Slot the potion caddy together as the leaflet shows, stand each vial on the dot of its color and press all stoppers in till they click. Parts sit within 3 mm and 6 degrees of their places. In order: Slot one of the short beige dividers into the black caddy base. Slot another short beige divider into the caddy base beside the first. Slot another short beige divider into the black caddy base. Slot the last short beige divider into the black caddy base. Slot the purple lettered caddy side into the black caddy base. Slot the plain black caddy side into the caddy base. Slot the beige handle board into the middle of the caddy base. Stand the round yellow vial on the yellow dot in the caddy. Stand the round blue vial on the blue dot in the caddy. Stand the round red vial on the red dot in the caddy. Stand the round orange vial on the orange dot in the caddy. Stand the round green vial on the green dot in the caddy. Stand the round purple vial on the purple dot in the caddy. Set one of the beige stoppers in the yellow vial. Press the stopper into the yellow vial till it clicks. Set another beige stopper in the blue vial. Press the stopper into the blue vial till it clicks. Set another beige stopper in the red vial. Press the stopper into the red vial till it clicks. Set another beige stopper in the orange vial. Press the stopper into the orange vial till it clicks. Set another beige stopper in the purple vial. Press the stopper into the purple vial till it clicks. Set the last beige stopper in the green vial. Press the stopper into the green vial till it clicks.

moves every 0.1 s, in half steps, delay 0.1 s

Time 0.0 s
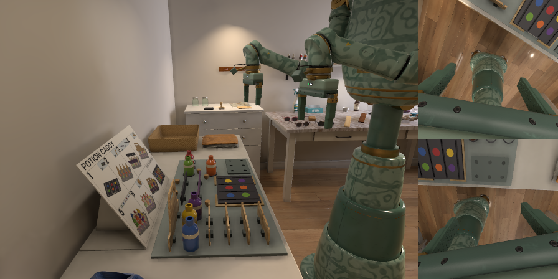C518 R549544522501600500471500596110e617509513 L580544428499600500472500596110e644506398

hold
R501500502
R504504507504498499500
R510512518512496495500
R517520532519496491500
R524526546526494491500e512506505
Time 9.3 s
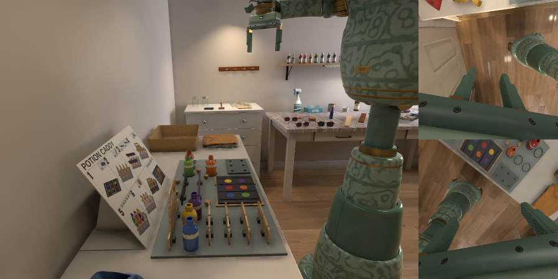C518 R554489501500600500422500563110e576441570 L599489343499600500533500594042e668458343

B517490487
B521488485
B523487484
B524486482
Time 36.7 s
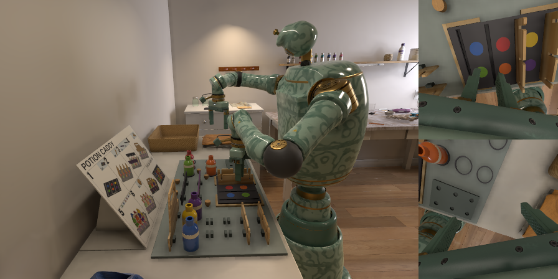C518 R511576548500600500440500580110e542521614 L528604454500600500542500591029e548556384

L498500399499566498500
L496500398497568500500
L496500398498568501500
L499500398500568500500
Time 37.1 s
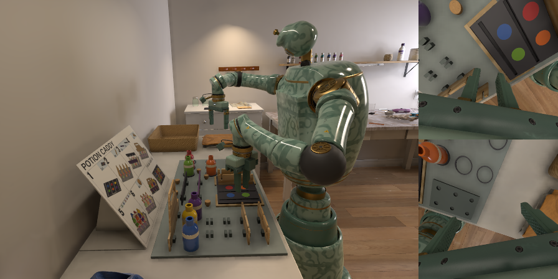C518 R511576548500600500440500580110e542521614 L527604432500600500580500560029e565552370

L500498402498566501500
L498498412498558501500
L498500428498550501500
L499504453500532500500
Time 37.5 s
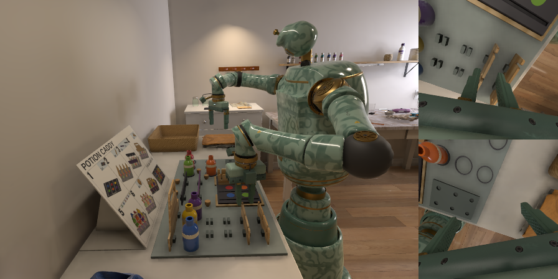C518 R511576548500600500440500580110e542521614 L527604412500600500598500517029e580544362

L499506474500516500500
L499504490
L500502497498502501500
hold
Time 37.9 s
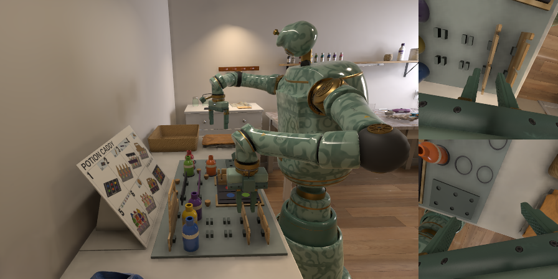C518 R511576548500600500440500580110e542521614 L527605405500600500600500502029e584541361

hold
L503510500
L503524500500500497500
L501534502
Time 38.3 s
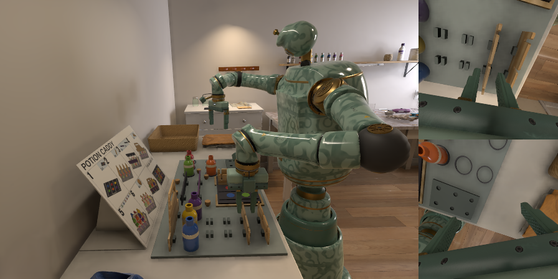C518 R511576548500600500440500580110e542521614 L527606405499600500600501501029e584541361

L501536502
L503532500
L503524500
L501518502
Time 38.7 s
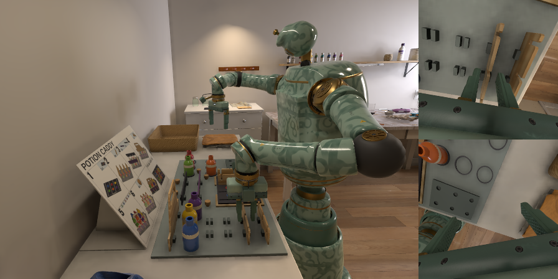C518 R511576548500600500440500580110e542521614 L527613405501600500600499501029e583544362

L500510500
L500504500
hold
hold
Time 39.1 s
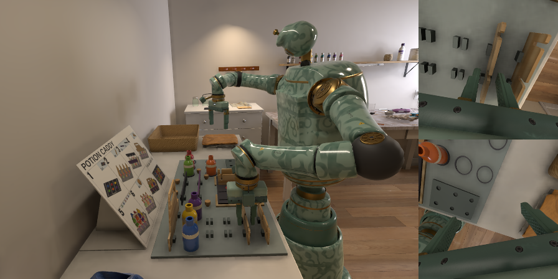C518 R511576548500600500440500580110e542521614 L527616405500600500600500501029e583546362

L500500500500500500472
hold
hold
hold
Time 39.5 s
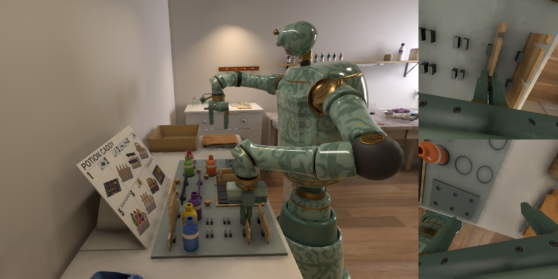C518 R511576548500600500440500580110e542521614 L527616405500600500600500501005e583546362

hold
hold
L503490500
L503474500
L501446504500496500500
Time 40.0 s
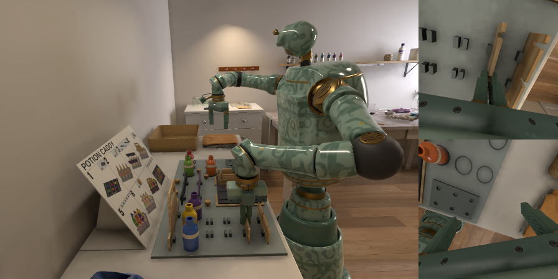C518 R510576548500600500440500580110e542521614 L527615405501600500600499501005e583545362

L502424514501490502500
L502428530501476502500
L502446548500460500500
L501472565502446499500
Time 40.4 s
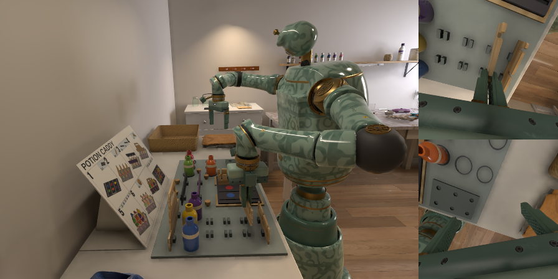C518 R511576548500600500440500580110e542521614 L527601409499600500599501514005e583541361

L501488575502438499500
L504498578503436500500
L504500578501434502500
L504500581501434502500
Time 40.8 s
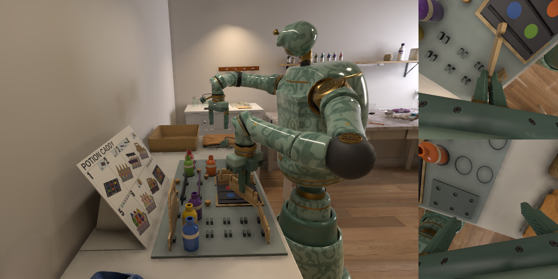C518 R511576548500600500440500580110e541521614 L528599425499600501583500556005e573547365

L503498580503434500500
L503498580503434500500
L504498578501434502500
L504498578501434502500
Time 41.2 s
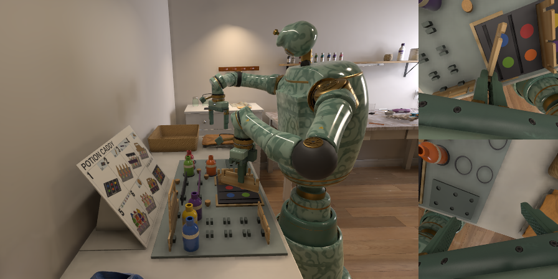C518 R511576548500600500440500580110e541521614 L528598442498600501548500588005e559551373

L503502574501436502500
L504518563501446502500e455518549
L502536548501458502500
L504546529501474502500
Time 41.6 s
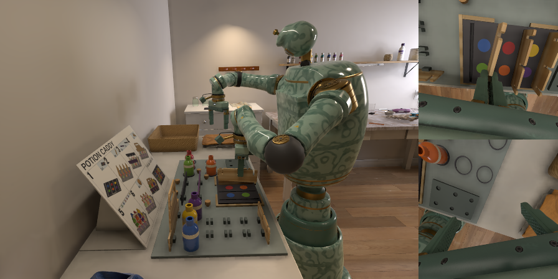C518 R510576548500600500440500580110e541521614 L528601456496600500508500600005e546552384

L502546511
L503534503
L500518500500498500500
L500506500
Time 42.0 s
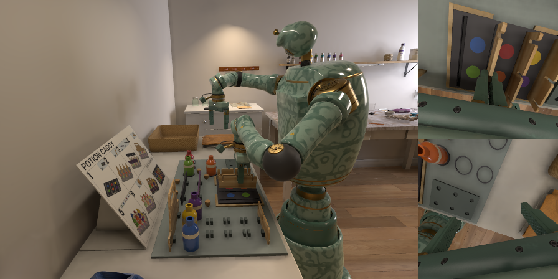C518 R511576548500600500440500580110e541521614 L529609459496600500500500600005e546559388

L502502499500500500500
hold
L502498499
hold
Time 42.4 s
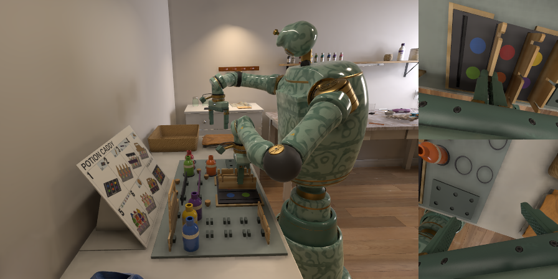C518 R511576548500600500440500580110e542521614 L529610459496600500499500600005e546560388

L500504500
L500508500
L500510500
L500510500
L501508502
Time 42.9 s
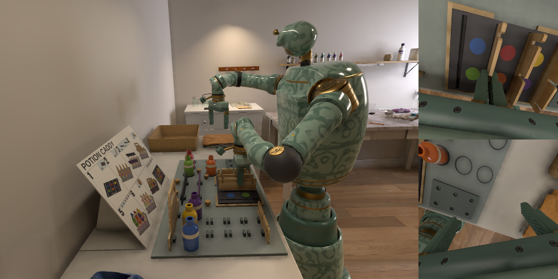C518 R511576548500600500440500580110e542521614 L528611459496600500499500600005e547560388

L504504502
L504504499
L502504499500500497500
L500504500500500494500
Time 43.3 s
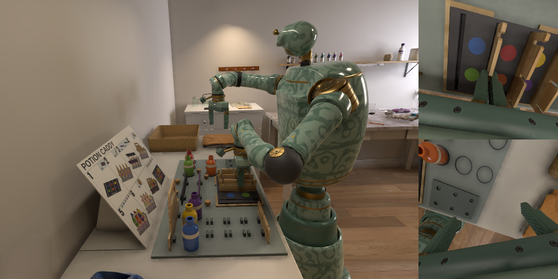C518 R511576548500600500440500580110e542521614 L529613459496600500499500600005e547561388

L500506500500500494500
L500506500
L500504500
L500502500
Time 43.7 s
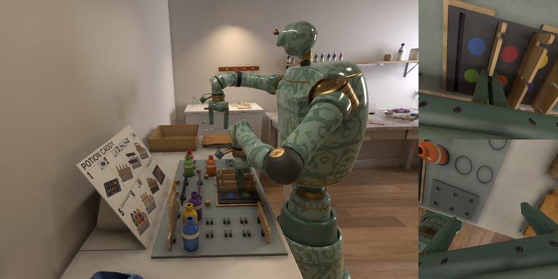C518 R511576548500600500440500580110e542521614 L529614459499600500499500600005e547562388

hold
hold
L500500500500500500500
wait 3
L500500500500500500524
hold
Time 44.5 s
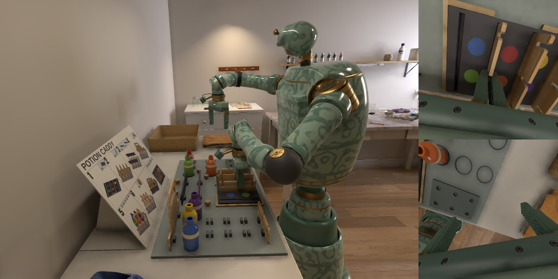C518 R511576548500600500440500580110e542521614 L529614459500600500499500600007e547562388

hold
hold
L503496500
L502488499
L500476500
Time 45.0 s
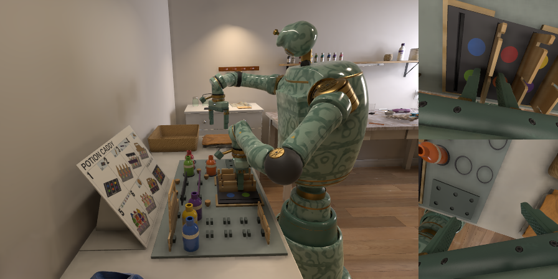C518 R511576548500600500440500580110e542521614 L529614459500600500499500600029e547562388

L500456500
L500444494500504500500
L504460480500516500500
L508482464500530500500
